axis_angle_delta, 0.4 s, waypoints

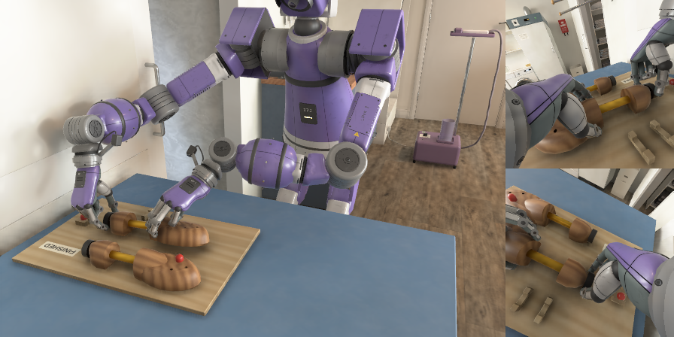R 569 -309 39, -36 18 -92, 93 14 -34, 19, tips 15 24 124, 16 71 125, 6 44 69, -10 40 61. L 547 -161 46, 29 -36 -89, -96 -6 -29, 55, tips 14 -10 124, 24 -80 125, 6 -82 125, -10 -43 55. Base. Camera 1166 415 559, -80 -43 -41, -47 88 -1

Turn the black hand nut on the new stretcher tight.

right position: -0.1 0.0 -0.4; rotation: 0.11 -0.99 0.01 6.5; gripper: 0.4; thumb: 0.4 3.6 -1.5; index: 0.5 -3.7 -1.6; middle: 0.0 0.0 -0.4; ring: 0.0 0.1 -0.4
left position: -0.1 0.0 0.1; rotation: -0.77 0.32 -0.55 0.3; gripper: 4.1; thumb: 0.8 -5.7 -2.3; index: -0.2 3.1 -0.9; middle: -0.1 2.7 -0.8; ring: 0.0 0.0 0.0
